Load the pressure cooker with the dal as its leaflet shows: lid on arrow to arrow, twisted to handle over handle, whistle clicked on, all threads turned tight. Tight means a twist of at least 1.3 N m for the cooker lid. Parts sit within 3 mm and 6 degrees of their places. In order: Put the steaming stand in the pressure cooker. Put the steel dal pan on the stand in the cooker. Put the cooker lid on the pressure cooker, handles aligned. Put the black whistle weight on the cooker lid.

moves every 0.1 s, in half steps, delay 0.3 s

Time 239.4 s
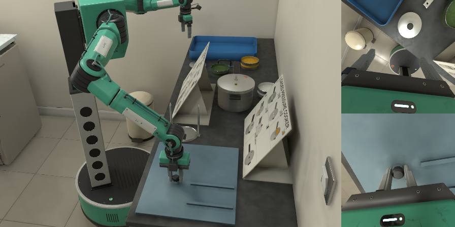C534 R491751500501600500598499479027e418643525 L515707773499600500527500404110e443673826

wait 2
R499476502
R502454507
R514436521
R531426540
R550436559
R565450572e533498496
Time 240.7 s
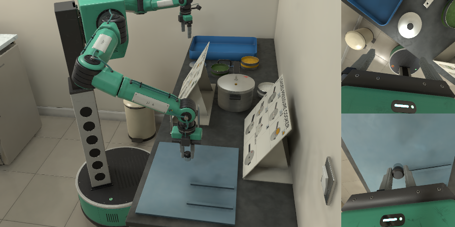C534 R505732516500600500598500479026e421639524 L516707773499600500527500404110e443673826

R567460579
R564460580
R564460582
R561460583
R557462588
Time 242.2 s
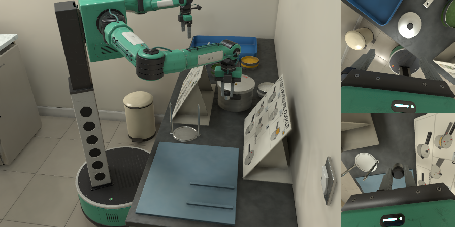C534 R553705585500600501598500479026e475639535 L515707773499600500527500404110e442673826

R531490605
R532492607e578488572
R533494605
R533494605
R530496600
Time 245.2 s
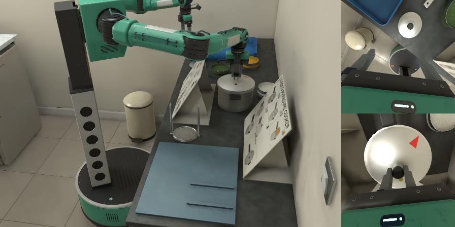C534 R573716646501600500598499479026e516642574 L515707773499600500527500404110e442673826

hold
hold
R498494499
R497498501499500502524
hold
hold
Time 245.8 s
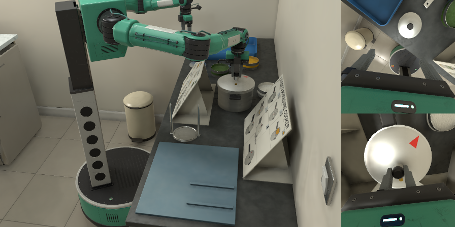C534 R573716646500600500598500479026e516642574 L516707773499600500527500404110e442673826

R498500499500500500500
R498496499500500500519
R498480499
R496460499e502480501
R497438497e497470495
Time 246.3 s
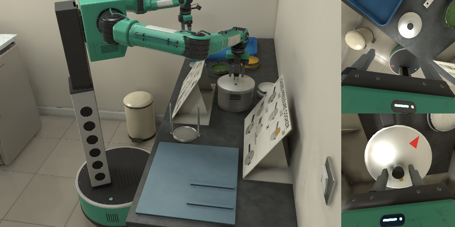C534 R573716646500600500598500479061e516642575 L515707773499600500527500404110e442673826

R494420492e497468495
R490410478e486466479
R482416458e479472468
R476428439e467476453
R473438428
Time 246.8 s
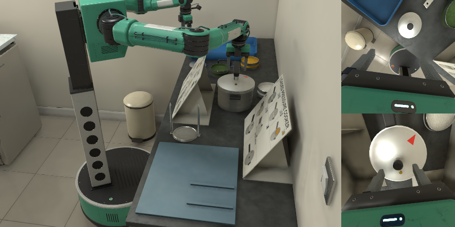C534 R573702645500600500598500479069e514635571 L515707773499600500527500404110e442672826

R471450427
R473456434
R479468449
R486478466
R492486485
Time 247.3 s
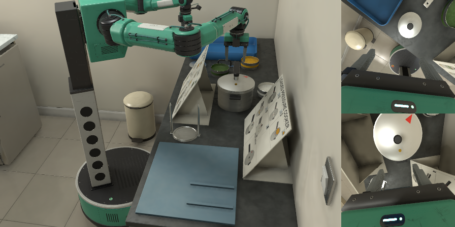C534 R567685628500600500598500479069e504630557 L515707773499600500527500404110e442673826

hold
hold
hold
hold
hold
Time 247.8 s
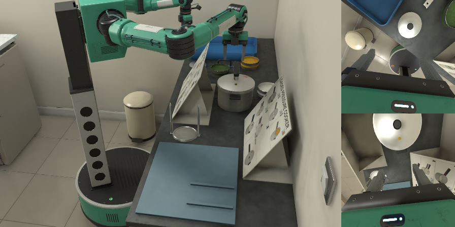C534 R565681622500600500598500479069e501630554 L515707773499600500527500404110e442673826

hold
hold
hold
hold
hold
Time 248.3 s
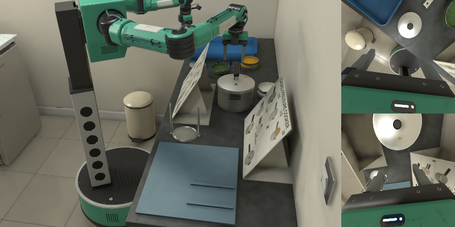C534 R565681622500600500598500479069e501630554 L515707773499600500527500404110e442673826

hold
hold
hold
hold
hold
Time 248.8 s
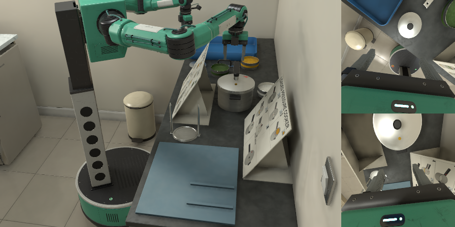C534 R565681622500600500598500479069e501630554 L515707773499600500527500404110e442673826

done
